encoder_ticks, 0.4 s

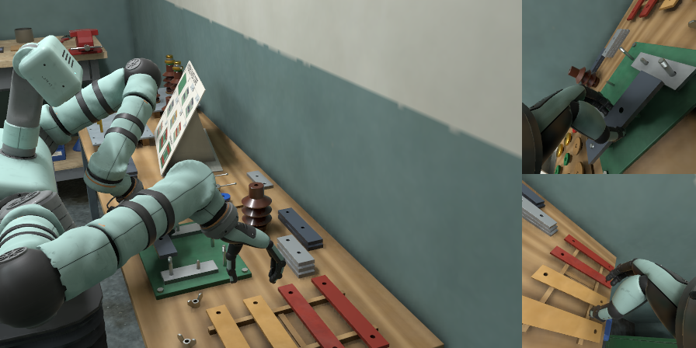R joints 125 121 -96 134 -126 83 -146, 451 -386 951, -1 0 -100, 97 -26 -1, 53, tips 13 7 105, 18 72 105, 3 72 105. L joints 134 26 -93 131 -139 111 -85, 362 -20 863, 2 15 -99, -100 1 -1, 34, tips 14 -15 104, 18 -61 105, 4 -62 105. Torso joints 123. Base. Camera 169 -1143 1493, 34 85 -40, 93 -37 -2
3470,3420,954,3574,613,2996,389,53,13,7,105,18,72,105,3,72,105,3570,2342,990,3541,463,3307,1080,34,14,-15,104,18,-61,105,4,-62,105,123,0,0,2048

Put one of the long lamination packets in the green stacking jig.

3471,3421,955,3574,614,2998,387,53,13,6,105,18,73,105,3,72,105,3569,2341,987,3542,465,3299,1089,19,15,-42,96,18,-43,100,4,-52,102,123,0,0,2048
